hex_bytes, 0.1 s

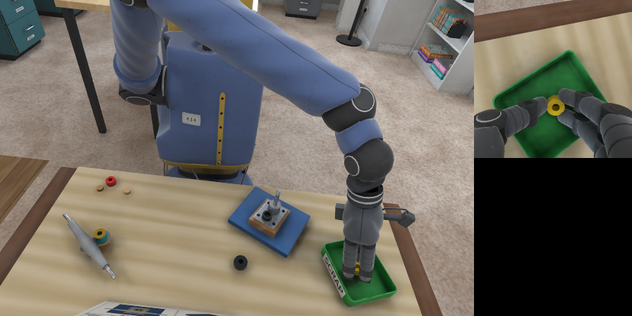R 308 579 299, 22 95 -23, -40 -12 -91, 12, tips 0 -18 176, 15 16 178, -15 17 178. Camera 625, 6 69 72, 100 -8 0

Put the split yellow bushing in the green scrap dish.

7FE7FC807800800800FFB800800800800800800800800800
